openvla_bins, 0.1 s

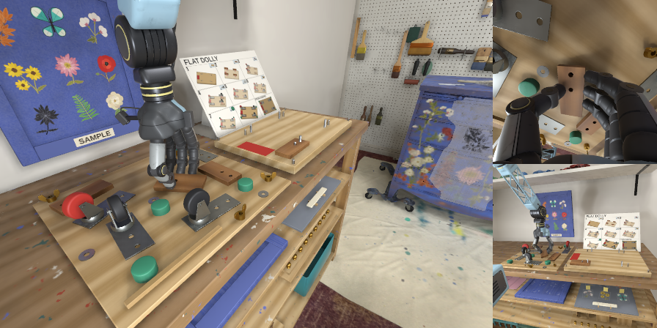R -169 23 548, 3 87 49, 17 -49 86, 31, tips 0 -29 174, 30 24 177, 0 25 177, -30 27 177. Base. Camera 321, -4 -87 -48

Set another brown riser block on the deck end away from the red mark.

134 118 127 128 125 127 27 128 128 128 128 128 128 128 128 128 128 128 128 128 128 128
